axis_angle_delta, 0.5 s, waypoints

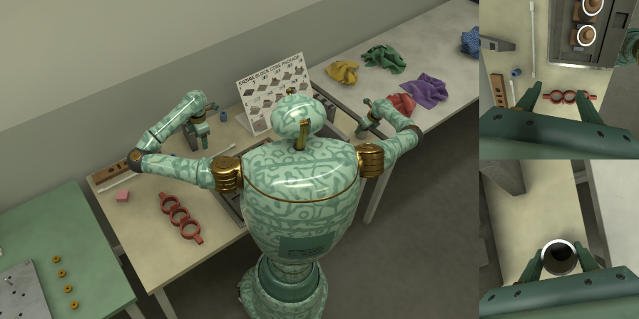R 571 -456 847, 30 17 -94, 49 -87 0, 58. L 349 328 1106, 1 0 -100, -93 -36 -1, 66. Base. Camera -735 226 2221, 65 -3 -76, -9 -99 -4

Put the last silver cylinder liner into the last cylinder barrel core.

right position: -1.1 2.0 7.3; rotation: -0.04 0.06 1.00 3.3; gripper: 4.6
left position: 0.0 0.0 0.0
base: 0.0 0.0 0.0
